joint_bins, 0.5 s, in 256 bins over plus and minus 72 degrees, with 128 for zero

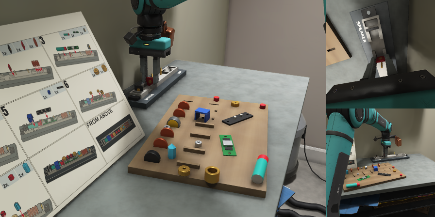R joints 21 25 82 0 72 52, 843 -297 47, 0 0 -100, 95 30 0, 25. Camera 218 395 358, 58 -71 -40, -77 -64 1

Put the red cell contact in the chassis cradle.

128 128 128 128 129 128 92
